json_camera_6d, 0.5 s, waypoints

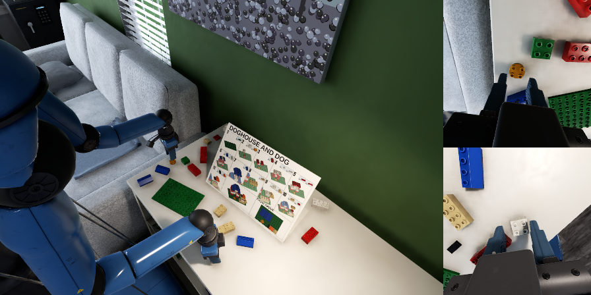R -20 367 920, 18 68 71, 5 72 -70, 41. L -239 33 1250, 0 69 72, 55 60 -58, 34. Base. Camera 978, 0 -70 -72
{"right": {"position": [-0.020, 0.367, 0.920], "rotation": [0.982, -0.160, -0.098, 0.047, 0.716, -0.697], "gripper": 0.041}, "left": {"position": [-0.239, 0.033, 1.250], "rotation": [0.835, -0.399, 0.379, 0.550, 0.601, -0.580], "gripper": 0.034}, "base": [0.000, 0.000, 0.000]}

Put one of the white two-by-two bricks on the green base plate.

{"right": {"position": [-0.025, 0.373, 0.919], "rotation": [0.981, -0.175, -0.081, 0.070, 0.715, -0.696], "gripper": 0.041}, "left": {"position": [-0.239, 0.033, 1.251], "rotation": [0.835, -0.398, 0.379, 0.550, 0.601, -0.580], "gripper": 0.034}, "base": [0.000, 0.000, 0.000]}
